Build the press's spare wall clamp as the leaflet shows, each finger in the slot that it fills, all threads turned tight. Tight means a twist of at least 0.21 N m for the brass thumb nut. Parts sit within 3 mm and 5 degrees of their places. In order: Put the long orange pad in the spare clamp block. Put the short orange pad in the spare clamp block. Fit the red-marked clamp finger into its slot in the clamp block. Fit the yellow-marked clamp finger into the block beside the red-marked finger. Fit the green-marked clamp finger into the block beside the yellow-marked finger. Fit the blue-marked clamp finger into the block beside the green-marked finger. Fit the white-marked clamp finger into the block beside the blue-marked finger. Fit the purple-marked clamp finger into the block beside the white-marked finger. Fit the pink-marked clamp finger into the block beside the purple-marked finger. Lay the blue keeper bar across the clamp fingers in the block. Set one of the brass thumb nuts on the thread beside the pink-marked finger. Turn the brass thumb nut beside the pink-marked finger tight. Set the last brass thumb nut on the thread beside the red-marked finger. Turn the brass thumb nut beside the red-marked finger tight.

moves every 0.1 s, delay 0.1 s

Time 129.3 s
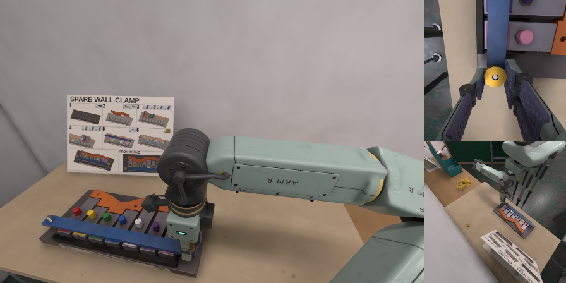C533 R486602300494600501533501594027e578549282

R498498502496555502500e501503501
R498499502496555503500e502505500
R498499502497553503500e502502498
R498499502498540502500e503503500
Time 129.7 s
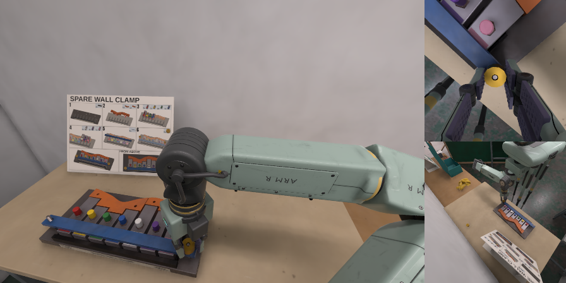C533 R486602300494600501591505541027e578549283

R499499502499525502500e502503499
R499499503499520502500e502505501
R499499503499519502500e502508503
R499499503499518502500
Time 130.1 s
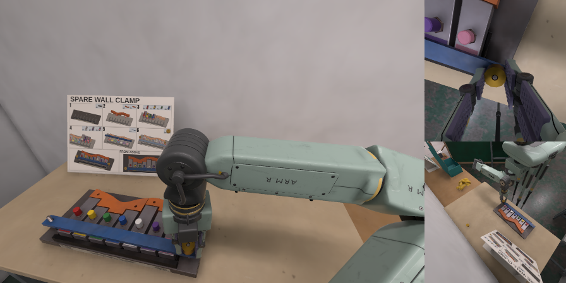C533 R486602300494600501600506505027e578550283

R499499503499521502500e501499496
R499499503499533502500e501501498
R499499503498546502500e501503500
R499499503497552502500e501505502
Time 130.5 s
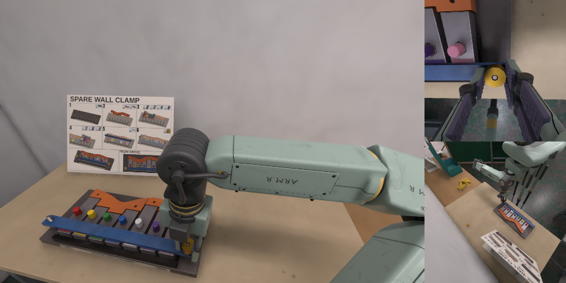C533 R486602300494600501587506452027e578549282

R500499502497551502500e500503500
R500499502498540501500e501504501
R500499502499526501500
R500499502499520501500
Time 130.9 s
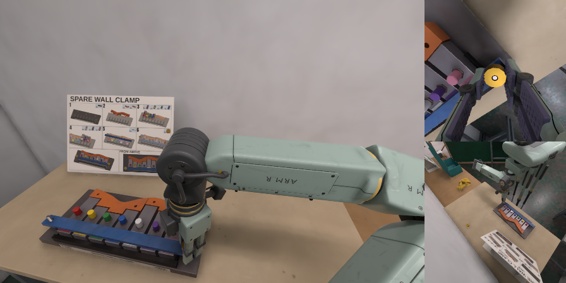C533 R486602300493600500554504416027e578549282

R500499502499518501500e500491492
R500499502499518501500
R500499502500513500512
R500499502502488500500
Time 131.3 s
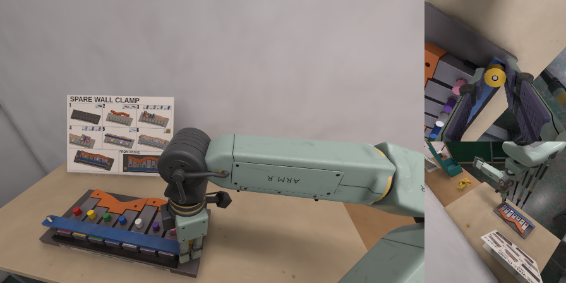C533 R486602300493600501533503406032e578545279

R500500501503461500500e503529521
R500500500504447499500
R500500500504446499500
R500500500504446499500e496537527
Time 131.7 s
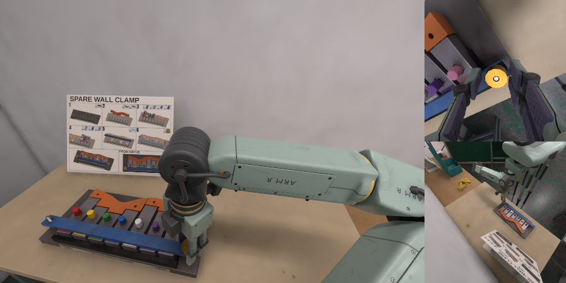C533 R486602300493600501584507446039e578558288

R500501500504446499500e496523517
R500501500504447499500e498506505
R500500499504446499500e498501502
R500500500504446499500e499502502
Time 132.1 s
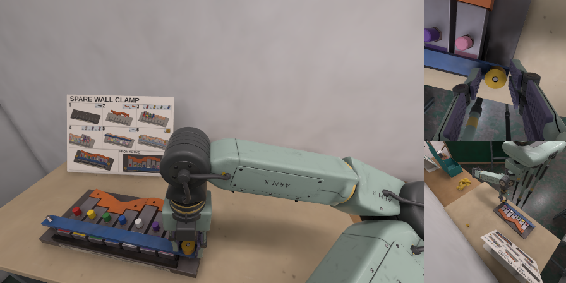C533 R486602300493600501594506534039e577564293

R500500501504446499500e499500501
R500499500504446499500e500499500
R500500500504446499500e500502501
R500500500503447499500e500503502
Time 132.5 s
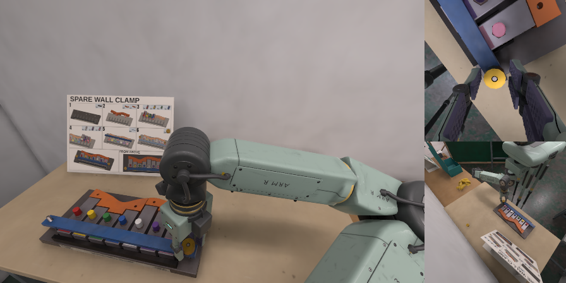C533 R486602300493600502549502587039e577565294

R500500500503445499500e500499500
R500500500504445499500e501495497
R500500500504446500500e502497496
R500500500504445500500e500502500
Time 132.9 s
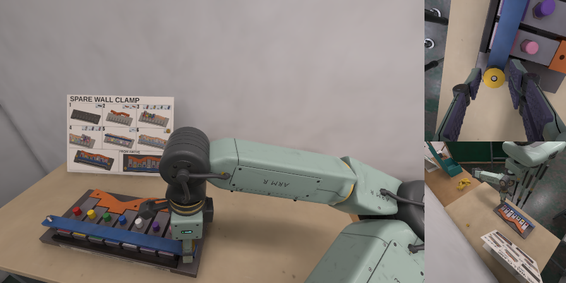C533 R486602300493600501461496592039e577564293

R500500500504447499500e499503503
R500500500504446499500e499500501
R500500500504445499500e500499499
R500500500504446499500e500502501
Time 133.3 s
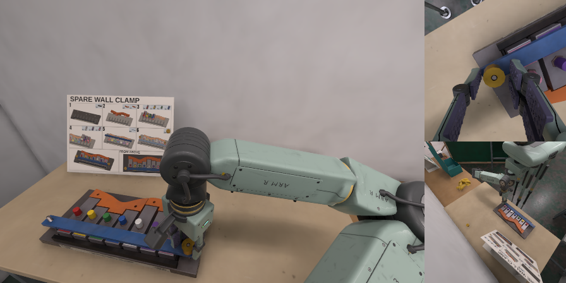C533 R486602300493600501410493543039e577565293

R500500500504446499500e499502502
R500500500503447499500e500500501
R500500500503446499500e501496498
R500500500504447499500e502496497
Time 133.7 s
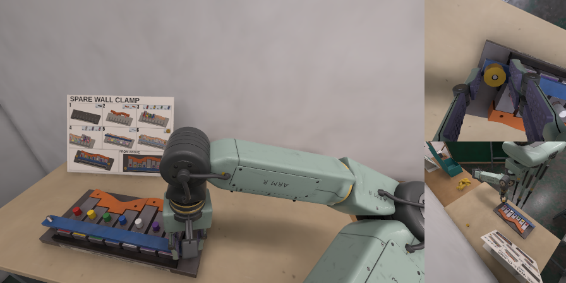C533 R486602300493600501407494464039e577565294

R500500500504446499460e499505504
R500500500504445500500
R500500500503450500500e492528518
R500501500502468499500
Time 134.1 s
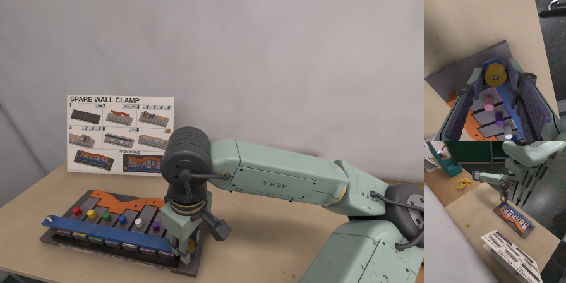C533 R485602300492600501459497409028e575572298

R500500500501488499500
hold
hold
R501500500499523500500
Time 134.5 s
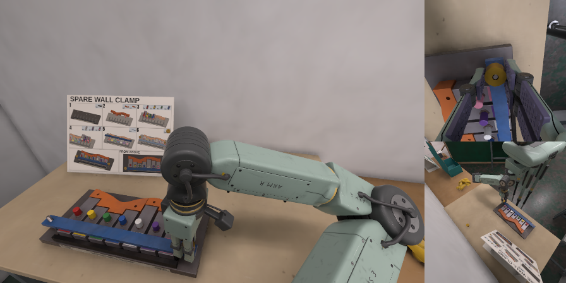C533 R485602300493600501470498405027e574573299

R501500500497546500500
R501500500496554501500e509466475
R500500500496553501500
R500500500495555501500
